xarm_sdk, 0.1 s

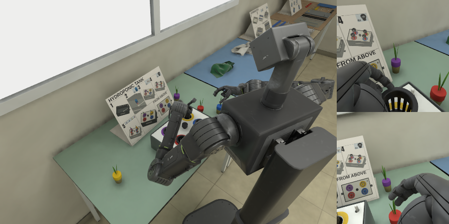R 444 -140 202, 11 76 -65, 99 -14 0, 54, tips 12 6 105, 20 72 105, 5 72 105, -8 34 56, -18 33 50. L 474 39 163, 5 -64 -77, -100 -9 0, 34, tips 13 -9 104, 13 -73 105, 5 -37 53, -8 -36 47, -18 -35 43. Base. Camera -264 518 947, 66 -32 -68, -44 -90 0
right.set_servo_cartesian([444.0, -140.5, 202.3, 179.7, -49.8, 82.3])
right.set_gripper_position(567)
right.move_thumb(12.5, 5.7, 104.8)
right.move_index(19.9, 72.3, 105.2)
right.move_middle(4.9, 72.0, 105.5)
right.move_ring(-8.4, 33.9, 55.7)
right.move_little(-18.0, 33.1, 50.2)
left.set_servo_cartesian([474.4, 39.1, 162.9, 180.0, -39.6, -85.0])
left.set_gripper_position(356)
left.move_thumb(12.9, -8.8, 104.1)
left.move_index(13.0, -72.9, 105.4)
left.move_middle(5.2, -37.4, 53.0)
left.move_ring(-8.0, -35.6, 47.3)
left.move_little(-18.2, -35.1, 42.7)
base.move(0.0, 0.0, 0.0)

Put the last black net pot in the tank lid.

right.set_servo_cartesian([443.9, -140.6, 202.4, 179.6, -49.8, 82.3])
right.move_thumb(12.5, 5.8, 104.9)
right.move_index(20.1, 72.1, 105.6)
right.move_middle(4.9, 72.1, 105.5)
right.move_little(-17.8, 33.2, 50.2)
left.set_servo_cartesian([472.3, 38.9, 138.3, 180.0, -39.7, -85.0])
left.set_gripper_position(199)
left.move_thumb(13.8, -22.3, 102.6)
left.move_index(13.6, -59.2, 105.1)
left.move_middle(5.2, -37.4, 52.9)
left.move_ring(-8.1, -34.9, 47.9)
left.move_little(-18.0, -35.1, 42.7)
base.move(0.0, -0.1, 0.0)
